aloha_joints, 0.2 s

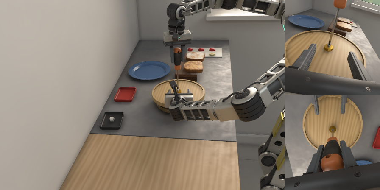R joints 105 -5 -103 49 -69 89 -58, 528 39 1081, 0 0 -100, 94 34 0, 33. L joints 62 47 -89 74 -8 51 -112, 511 108 957, 15 -97 -18, -99 -15 0, 70. Torso joints 461. Base. Camera 299 1350 1686, 25 -83 -50, -97 -25 -7
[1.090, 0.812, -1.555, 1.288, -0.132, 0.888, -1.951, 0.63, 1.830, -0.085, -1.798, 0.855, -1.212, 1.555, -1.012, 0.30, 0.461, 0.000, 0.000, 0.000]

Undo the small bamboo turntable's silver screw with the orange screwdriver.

[1.090, 0.811, -1.555, 1.286, -0.132, 0.888, -1.950, 0.63, 1.808, -0.075, -1.757, 0.866, -1.256, 1.571, -1.524, 0.21, 0.461, 0.000, 0.000, 0.000]
